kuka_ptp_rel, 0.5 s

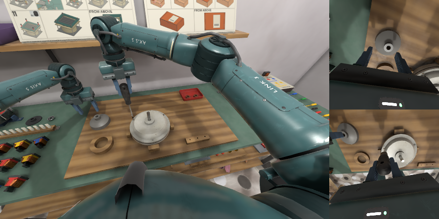R joints 100 -4 -86 56 -84 98 -129, 515 60 253, 0 0 -100, 16 -99 -1, 31. L joints 87 37 -92 66 -91 86 -146, 583 274 120, 1 0 -100, 9 -100 0, 64. Torso joints 387. Base. Camera 109 -18 518, 70 -16 -70, -22 -98 0

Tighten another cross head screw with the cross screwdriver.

R: PTP_REL {A1 -1.03, A2 0.39, A3 -0.74, A4 1.06, A5 -0.34, A6 -1.18, A7 10.99}
R: GRIP(21.6)
L: PTP_REL {A1 -0.02, A2 -0.07, A3 0.00, A4 -0.15, A5 0.01, A6 0.00, A7 -0.08}
